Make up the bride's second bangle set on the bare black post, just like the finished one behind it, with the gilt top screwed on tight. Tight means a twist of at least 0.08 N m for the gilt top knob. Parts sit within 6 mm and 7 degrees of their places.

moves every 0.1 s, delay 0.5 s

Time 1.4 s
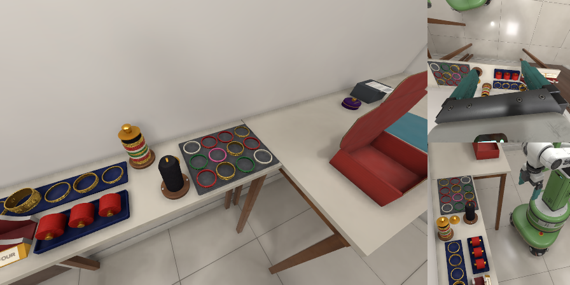C546 R458522241500600500423500436094e502487175

hold
B500503500
B499510500
B497519500
B496528500
B496535500
B495539500
B494542500
B494542500
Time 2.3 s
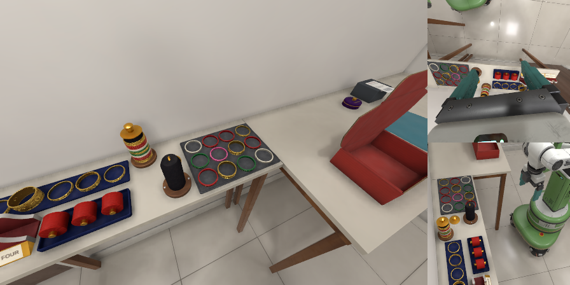C546 R455518238500600500424500435094e500484174

B495539500
B496534500
B497528500
B498519500
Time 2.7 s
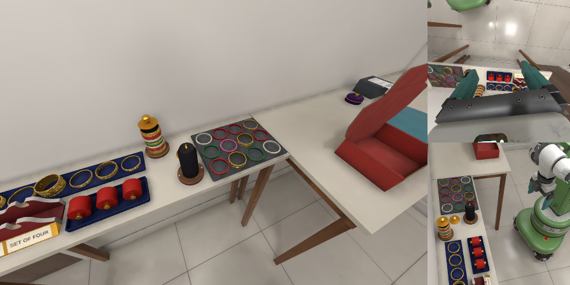C546 R456522240500600500424500435094e502488176

B499509500
hold
hold
hold
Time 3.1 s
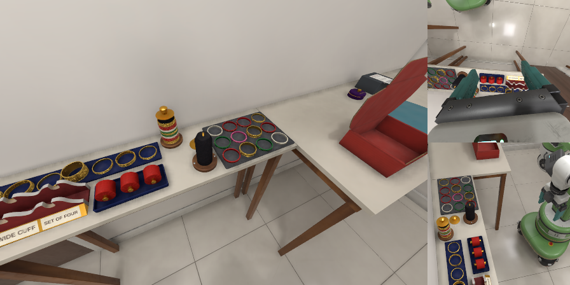C545 R458521241500600501424501435094e503487176

hold
hold
R499500501
R498501501501500501500
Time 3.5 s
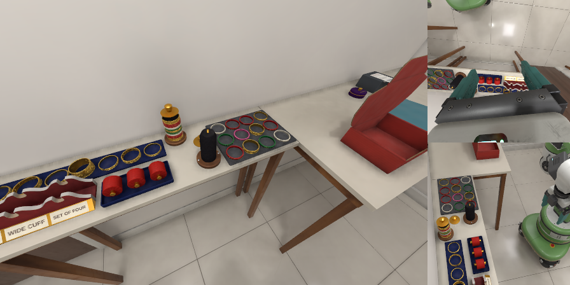C545 R458521242500600500424500435094e503487177

R496501502502500502500
R494501502502500503500
R492502503502500504500
R491503504503499505500
R490502504504499506500e502502497
R488502505504500506500e502502497
R486502506505500507500e501504497
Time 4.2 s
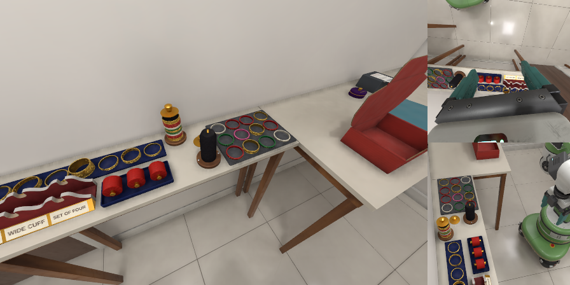C545 R457521243498600502424500435094e503487177

R484503507505500508500e500507496
R483501507506500509500e500507496
R482501507506500510500e501507495
R480500507507500510500e501508495
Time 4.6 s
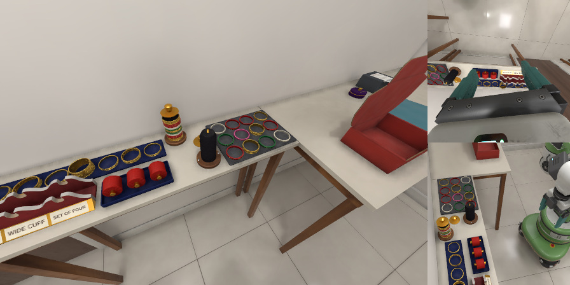C545 R453522245491599507425497434094e503489176

R479498508508500511500e500509495
R478496509508500512500e500511494
R477495509508500513500e501510494
R476493509509500514500e501511494
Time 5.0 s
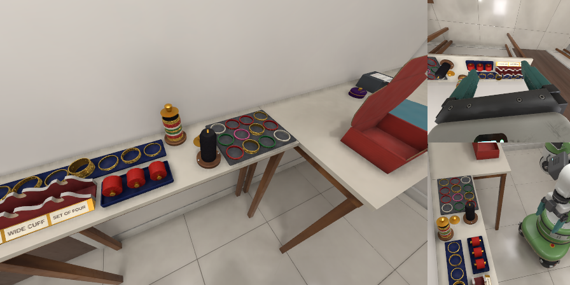C545 R446523248479597514425494434094e503491175

R476490509509500515500e502511493
R476488510509501516500e501512494
R476486509510501517500e502513493
R477483509511501517500e502514493
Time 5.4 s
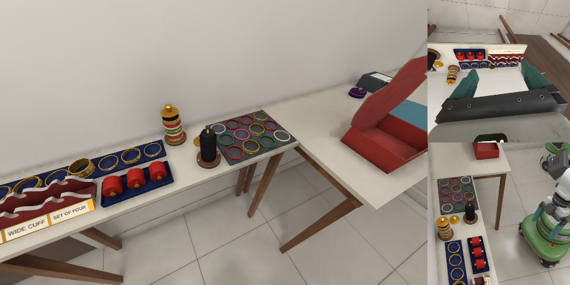C545 R438523251466591523427489433094e503495173

R479480508511502518500e502515493
R480477508510502519500e502516493
R482473506511502520500e503516493
R484471505511503521500e503517493
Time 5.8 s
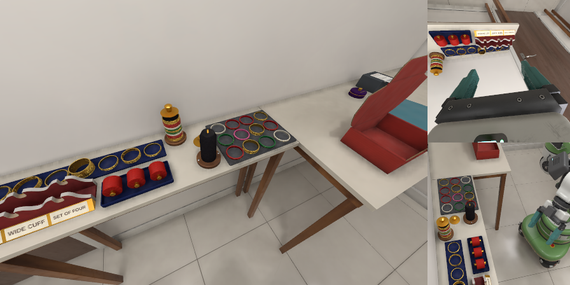C545 R426518255445576536430482431094e503499170

R487468504511503522500e503517493
R490467503511503523500e503519493
R492468499510503524500e503523493
R493473493509503526500e503530493
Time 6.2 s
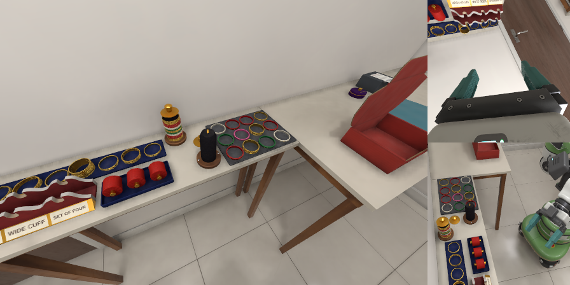C545 R417510258429552547434474429094e504505168

R492482488506501527500e502537494
R491494485502499525500e501540496
R490505484499497523500
R490513483497496521500
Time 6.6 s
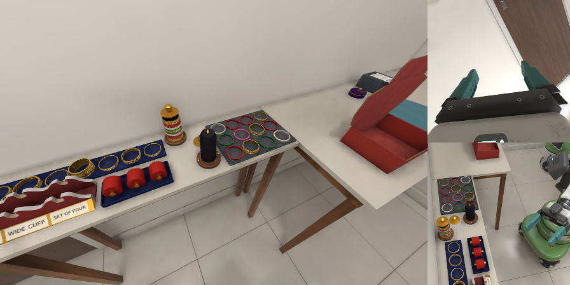C545 R412498260420524555440466428094e505513165

R491519485496495520500e502545503
R493521487495494520500e502543505
R496524490494494520500
R499525493493494519500
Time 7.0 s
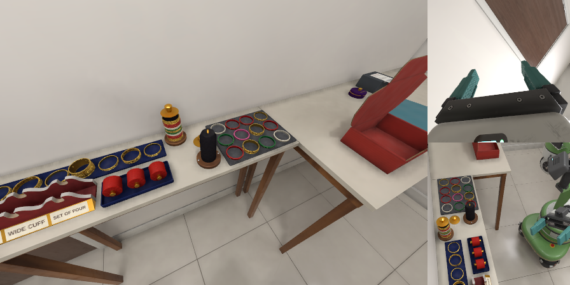C545 R408490254419485557457450425094e506526163

R501527497492494519500
R505528504492495521500
R510523517494499523500
R516506537499508523500e487537531
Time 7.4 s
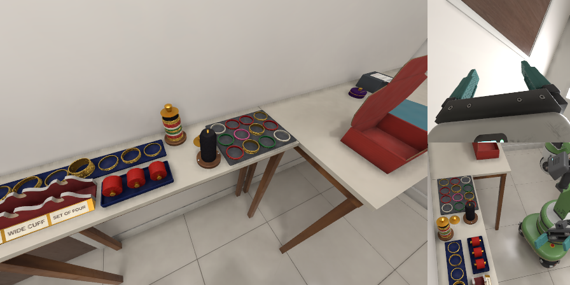C545 R404498248422465552480435427094e507545163

R521484550506516521500e472522537
R525468551512521518500e465510538
R527462543515522515500e465504538
R529462535517522514500e467502540
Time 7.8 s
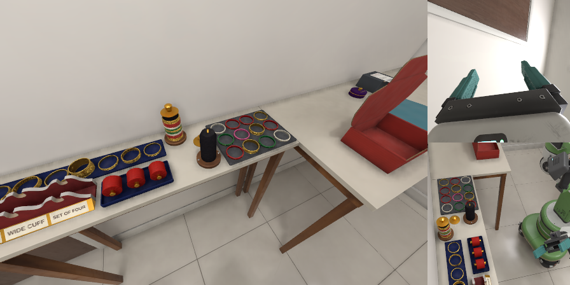C545 R405508247429451551503425433094e509564169

R529464528519521514500e469502543
R528468521522519514500e472503546
R527472514524518513500e475503548
R524477508525517511500e478503549
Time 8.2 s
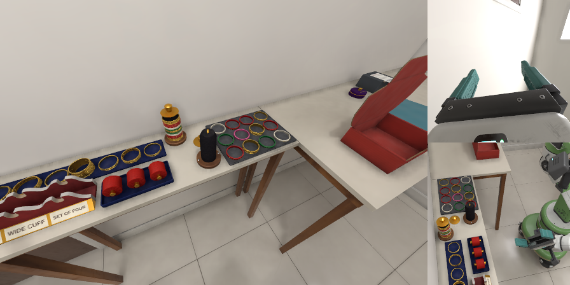C545 R414502268462427557511435425094e499575183

R521483503526515510500e482503550
R519488499527514509500e485502551
R517490495529515507500e488501552
R517487490530517504500e491500553
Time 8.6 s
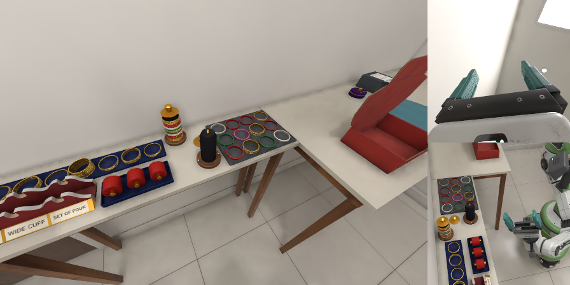C545 R426489279494408540497460408094e486576200

R517481484531520502500
R517477477532523502500
R514477473532526502500
R512480471531528503500e501492552
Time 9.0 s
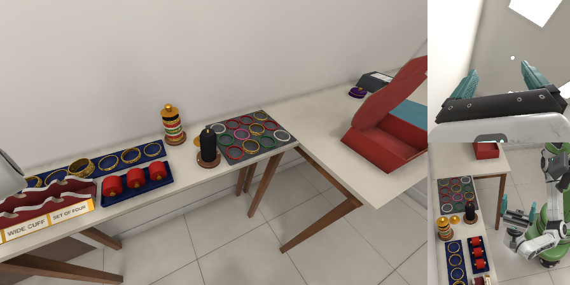C545 R434482280512401508482490402094e478577221

R512484473528529507500e505493553
R516485474526529515500e507491551
R521484473523527522500e508489548
R524487472521524526500e511490545
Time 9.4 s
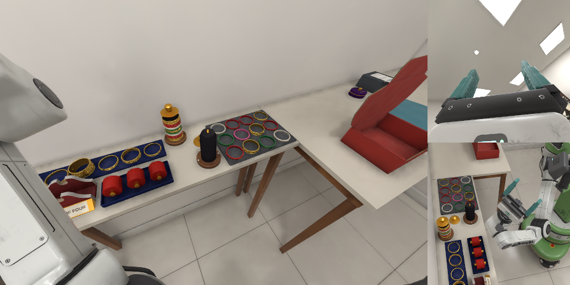C545 R442474273510411455452535420094e475576243

R523493472520521527500e514491543
R520500471520518526500e516491541
R516507471519516525500e519492540
R513514472519514525500e522493539
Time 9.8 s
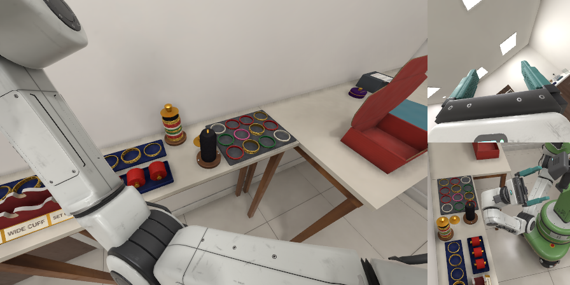C545 R447468262495437423420549465094e476572264

R508520477520512523500e525493539
R501526489519512518500e528494538
R490529508516515510500e533497537
R482529528512518503500e537499535
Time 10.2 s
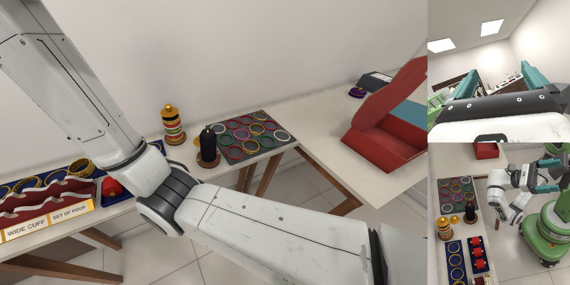C545 R456466250491459409402518502094e481568282

R478528544510520498500e539500533
R478528556508521495500e541501530
R481528562507522493500e542501527
R486529564506521492500e543501524
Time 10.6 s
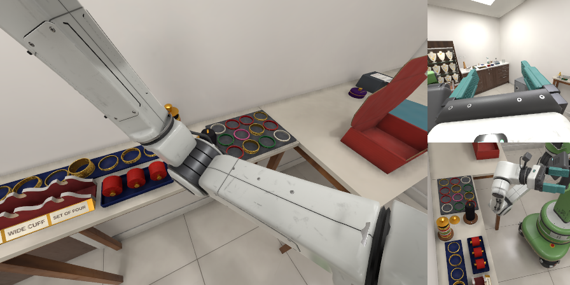C545 R458476243481481404404485521094e492565299

R492530565506521492500e544501521
R498531566506521492500e545501518
R503531567506520492500e545501515
R508531567505519492500e544501512
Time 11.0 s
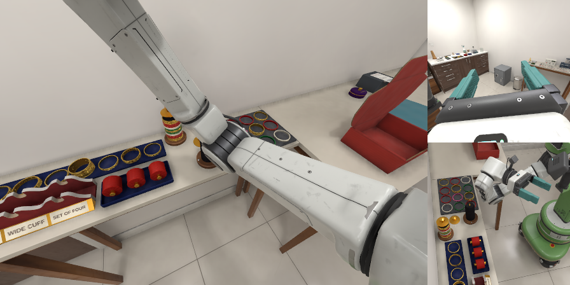C545 R449488262454495412413483547094e508566313

R513531565504519491500e543501509
R518532563504518491500e543500507
R522531562503518491500e542501504
R526531560503517491500e541501502
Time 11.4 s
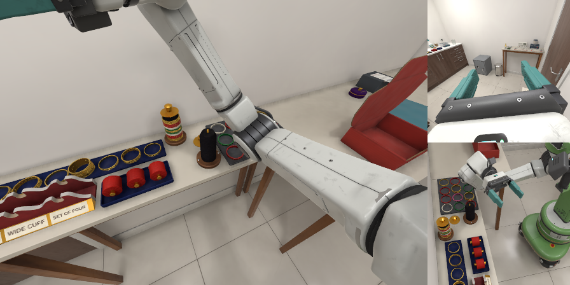C545 R446501290429509430429488569094e526567322

R530531557502516491500e540501500
R534530554502516491500e539501498
R536529550502515491500e537500497
R538529547501515491500e536501495
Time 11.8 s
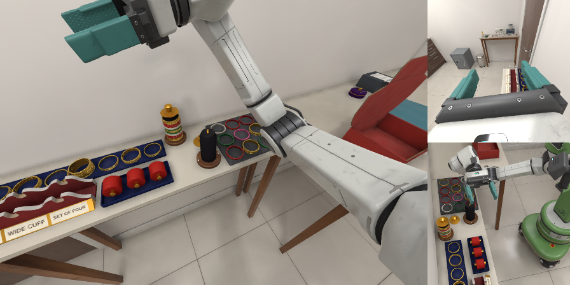C545 R452515318415522452449491585094e545567326

R540528544500514491500e534501494
R543527541500513492500e533501492
R543526537500513492500
R543525533500512492500
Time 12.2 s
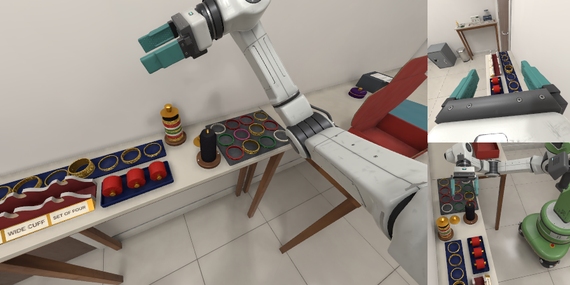C545 R465528342410534473469493595094e562568326

R543524530499511492500
R544524527499511493500
R543522523499511494500e527501488
R542521520499510494500
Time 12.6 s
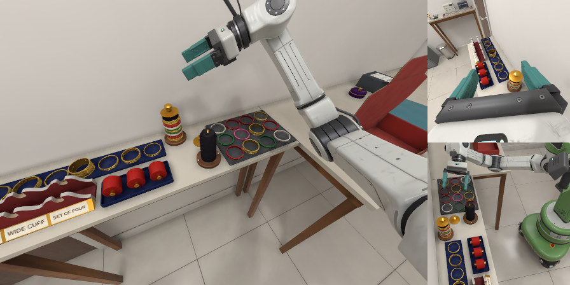C545 R483540360411545491488495599094e576569323

R540519518499509494500
R538519515498508494500
R536517513498508494500
R535516511498507495500
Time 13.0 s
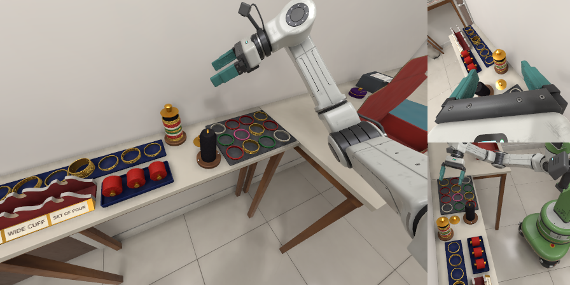C545 R501551373416554505504497600094e587570319

R532515509499507496500
R530514507499506496500
R527512506498506496500
R525510505498505497500
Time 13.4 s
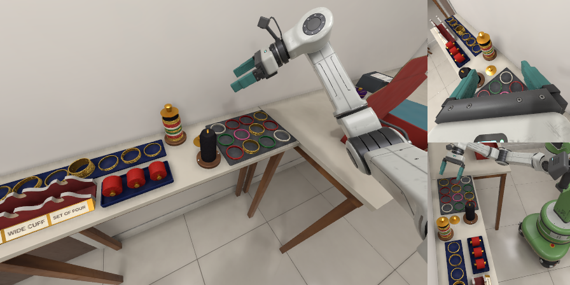C545 R516558379421560514516498599094e597570314

R522509504499504497500e511498493
R519508502499503497500e510498493
R516507502499503498500e508499494
R512505502499503499500
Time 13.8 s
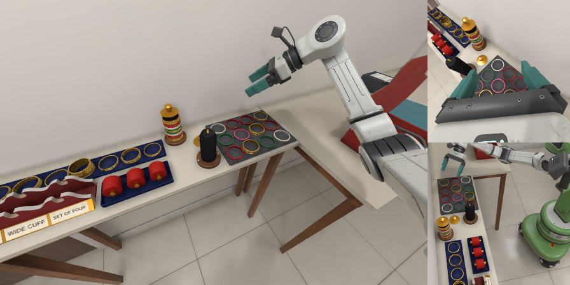C545 R530565383427566520525499597094e603571310

R509504501499502499500
R506502500500501499500
R504501500
hold
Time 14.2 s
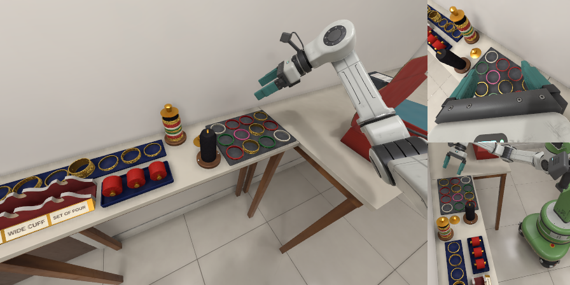C546 R541570384432569524532500595094e607572306

hold
R500502500500500500495
R500516499
R500531498500500500489
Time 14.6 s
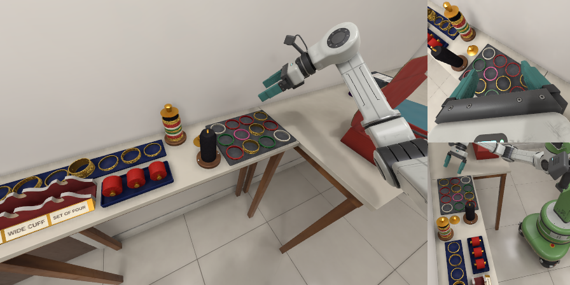C545 R544571386433570525535500594094e609571306

R500543498
R500549498500500500484
R499553498
R500552498
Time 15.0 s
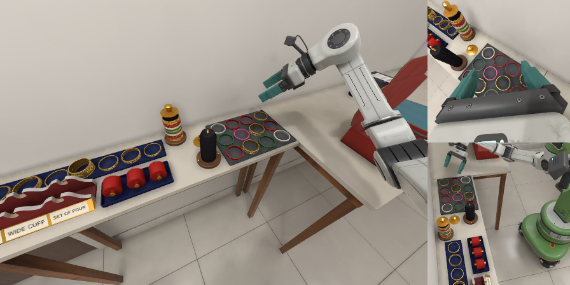C545 R544572386433570525534500594094e609571305

R501549499
R500545500
R500532500
R500518499
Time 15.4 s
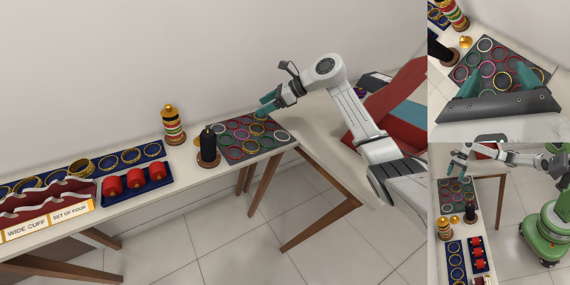C546 R544592384433570525535500594078e607582299

R501507500
hold
hold
R500499500500500500485
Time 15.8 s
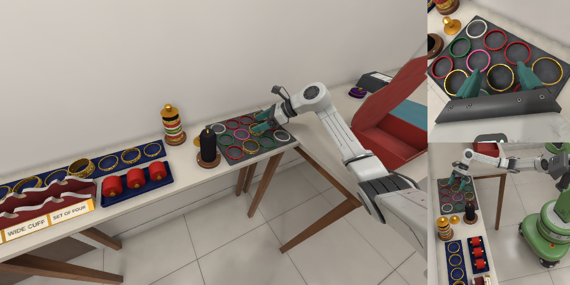C545 R544611385433570524534500594078e604590294

hold
hold
hold
hold
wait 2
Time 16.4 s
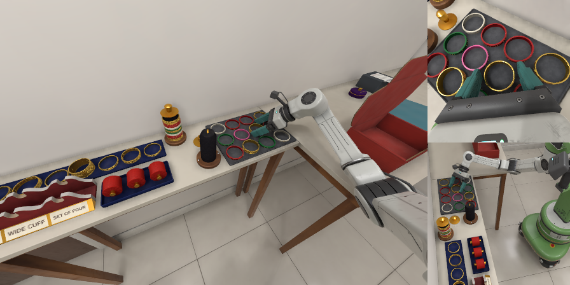C545 R544614385433570524534500594078e603592293

hold
R499486499500500500496
R498471498
R492459494500499500500
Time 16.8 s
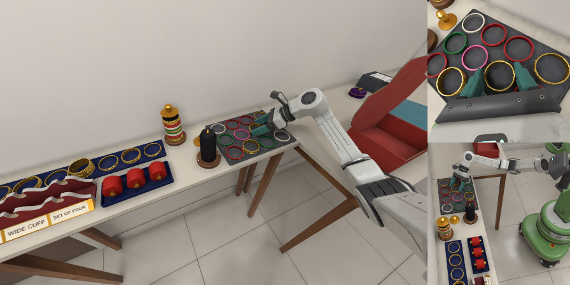C545 R544614385433570524534500594066e603591293

R484456488500498500500
R474460480500496500500
R467466474500495500500e496496508
R462471471500494500500
R462472471500494500500
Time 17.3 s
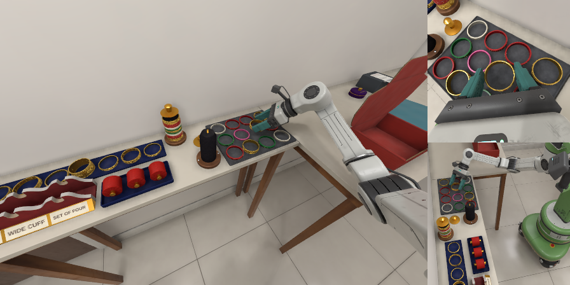C545 R543606384433570525534500594065e604590294

R462473471500494500500
R461475470499494500500
R460480469499494500500
R458486468500494501500
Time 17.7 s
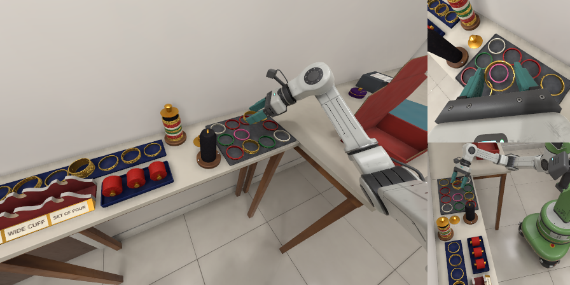C545 R531590375432571521529500596065e605586297

R457493467500494501500
R458498468500494500500
R464500473500494500500
R473500479500495500500
